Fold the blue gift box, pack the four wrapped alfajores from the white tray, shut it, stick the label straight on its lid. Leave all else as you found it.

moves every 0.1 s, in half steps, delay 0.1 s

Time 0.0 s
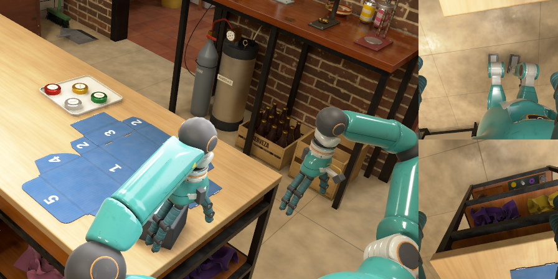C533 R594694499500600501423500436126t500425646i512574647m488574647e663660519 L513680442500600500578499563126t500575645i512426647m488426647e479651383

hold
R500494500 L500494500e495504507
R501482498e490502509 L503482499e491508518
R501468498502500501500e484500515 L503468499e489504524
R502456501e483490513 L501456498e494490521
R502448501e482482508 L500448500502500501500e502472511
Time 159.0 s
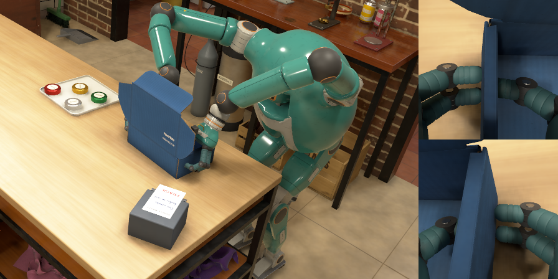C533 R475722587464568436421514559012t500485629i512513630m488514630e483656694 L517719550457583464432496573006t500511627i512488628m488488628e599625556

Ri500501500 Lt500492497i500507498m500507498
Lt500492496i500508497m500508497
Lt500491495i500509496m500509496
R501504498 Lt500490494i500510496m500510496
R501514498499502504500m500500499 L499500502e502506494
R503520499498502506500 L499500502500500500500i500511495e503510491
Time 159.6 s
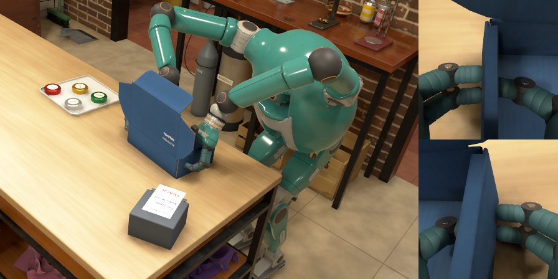C533 R475722587463567435421514559012t500485629i512514630m488514631e483657694 L517718550457583464432496573004t500510628i512488629m488488629e599625556

R502522501499502504500 L502500501497496497500t500489493i500511494m500511494e498510495
L503500499495494496500e494506500
R500520500498502506500 L501500498497496497500t500488492i500512494m500511494
R500520500m500500501 Lt500487491i500513493m500513493
hold
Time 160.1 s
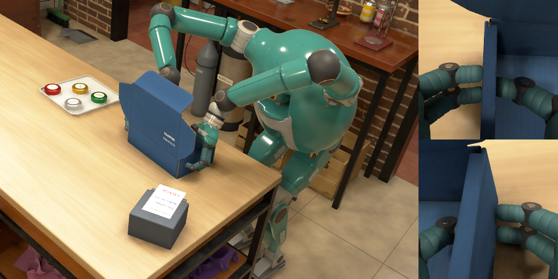C533 R475722587463567435421514559012t500485629i512514630m488514630e483657694 L518718550460583461430500571004t500510628i512489630m488489630e598627556

hold
L500502500t500485490i500514492m500514492
Lt500486491i500513493m500513493
L498502499502504507500t500494496i500506497m500506497e514510484
L498500499505510517500t500501500i500499500m500499500e537524462
L499502496506514524500t500502500i500498500m500498500e553536449
L500502494506516524500t500503500i500497500m500497500e558546446
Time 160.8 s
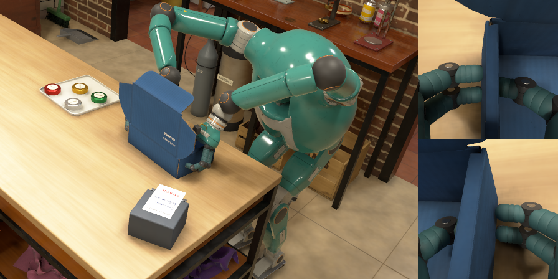C533 R475722587463567436421514559012t500485629i512514630m488514630e483657694 L517718550450579466434491575007t500512629i512488630m488488630e604631549

L500502494504516523500t500502499
L500502494505516521500
Rm500500501 L499502496506514519500
L499502496505512517500
L499510496500508511500t500498499
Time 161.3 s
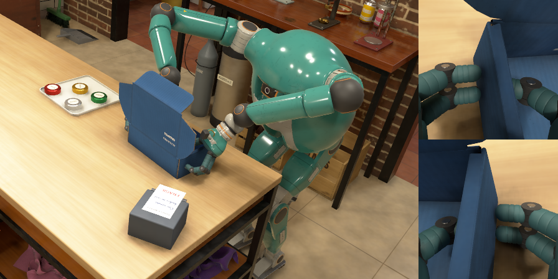C533 R475722587463567436421513559012t500485629i512514630m488514630e483657694 L517718550432569477448477582013t500516629i512486630m488486630e616640540

L499520496497500503500
L499524496497494497500t500497499
L498522495496494494500
L498520495496494494500t500497499
L500522494496492494500t500498499
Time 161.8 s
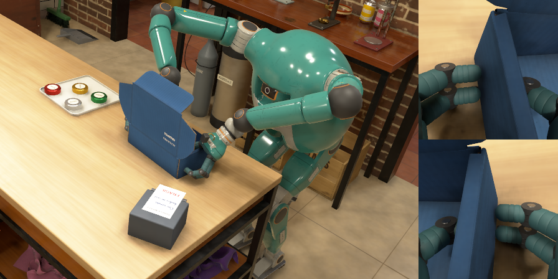C533 R475722587463567436421513560012t500485629i512514630m488514631e483657694 L517721549433569473446480581011t500514628i512486630m488486630e613642540

L500520494495494496500
hold
hold
hold
hold
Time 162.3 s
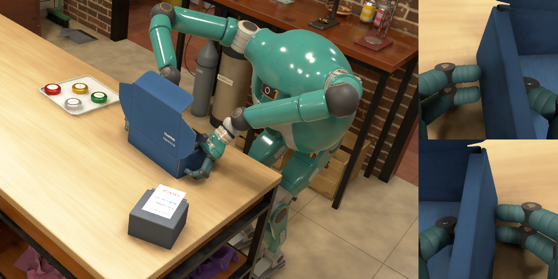C533 R475722587463567436421513559012t500485629i512514630m488514631e483657694 L517722549435570471444481581011t500514628i512486630m488486630e612642541

L498520495t500499499
L495524496
hold
hold
hold
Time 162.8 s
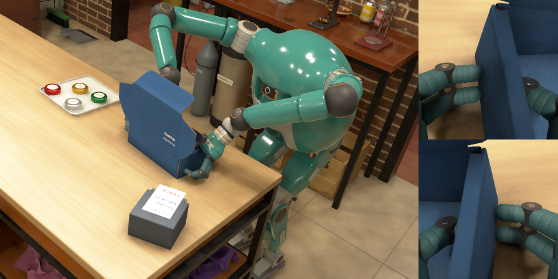C533 R475722587463567436421513559012t500485629i512514630m488514631e483657694 L516722549435571472444481580010t500513627i512486630m488486630e611642541

L498514493490498505500t500502502i500505500m500504501
L496506492485498507500e489512500
Lm500504500
L497510497t500497499i500502499m500501499
Rm500501500 Lt500490494i500507495m500506495
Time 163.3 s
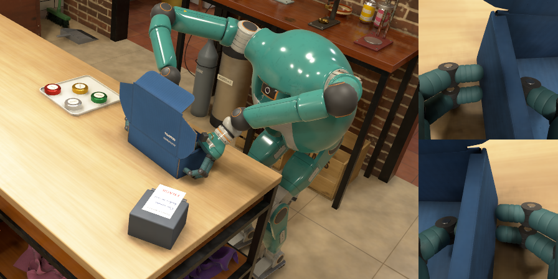C533 R475722587463567436421513559012t500485629i512514630m488514631e483657694 L516721549434568468443483581009t500514629i512488631m488488631e611642541

Lt500484490i500512492m500511492
L496512499495500502500t500484489i500514491m500513492
Rm500501501 Lt500484490i500515491m500514492
Lm500515492
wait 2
L497514497493500502500
L495518496490500503500
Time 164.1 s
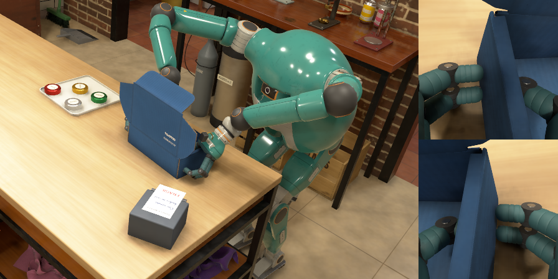C533 R475722587463567435421514559012t500485629i512514630m488514630e483657694 L516721549435568467443484581006t500511628i512488631m488488630e610642541

L496520494
L494524494490502503500
L493526491
L493528491490502503500
L495530492
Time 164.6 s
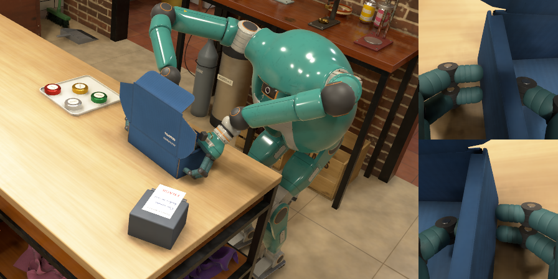C533 R476722587463567435421514559012t500485629i512514630m488514631e483657694 L516721548436567464442488580006t500511628i512488630m488488630e609642542

L495528492
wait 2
L494530494
L494532494
L494534494
hold
Rm500500501
Rm500500501
Rm500500501 Lt500489493i500512494m500511495
Rm500501500 L492532493496506505500t500496498i500504498m500504499
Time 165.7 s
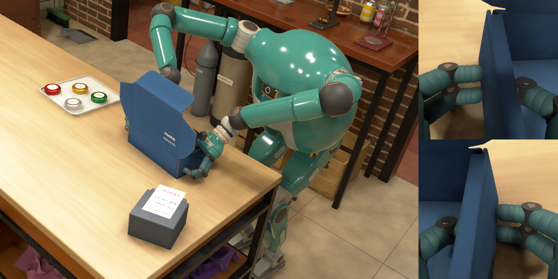C533 R476722587463567435421513560012t500485629i512514630m488514631e483657694 L516722548436567462441489580006t500511627i512488630m488488629e608643542

Rm500501500 L492532493495506507500t500501500i500499500m500500501
Rm500500499 L492532493t500502500m500499500
Rm500499500 L493530491494504506500
Rm500500501 L495528492494504506500t500501500
hold
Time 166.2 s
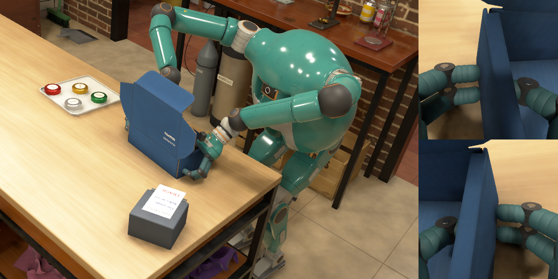C533 R476722587463567436421513560012t500485629i512514630m488514630e483657694 L515722548434565462442489581010t500513627i512485630m488486629e608644542

Lm500502500
hold
Li500503500m500503500
L495532492t500499500
L492534493
Li500504499m500504499
Rm500500499 L494534494
Rm500500499
Rm500499500 Li500505499m500505499
Rt500495500i500504500m500505500 L494532494t500504500i500501499m500501499
R501510498t500490500i500509500m500512500 L497518497t500511502i500493500m500493500
R500502500i500509500m500513500 L500504500t500511502i500491499m500491500e503506497
R500500500m500512500 L500500500t500508502i500491500m500490501e503504497
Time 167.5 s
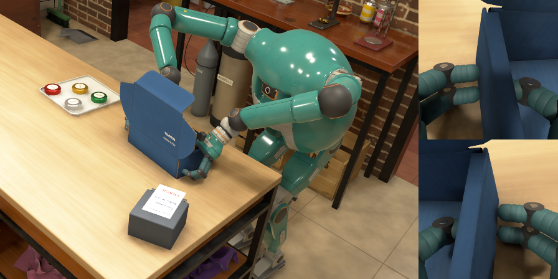C533 R476722587463567436421513559024t500478629i512520630m488520630e483657694 L515722549434566463443489581019t500519628i512482630m488483629e608644542

R500500500m500508501 L500500500496502505500t500504501i500495500m500495501e503504497
R501496498497496497500m500504501 L500494500504506506500i500499501e512500496
R503490499495490490500m500497500 L500490500511510504500
R498486499494488487500m500495500 L501484498516512504500
R495486502495488485500 L503486497516512504500
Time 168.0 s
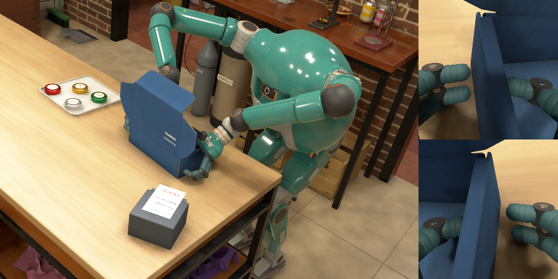C533 R477720586468567433419518556034t500475629i512524630m488528631e483656696 L514720549431566469447484583032t500525629i512476631m488476630e612642541

R494490504 L504492495511508504500
hold
hold
hold
Lm500501500
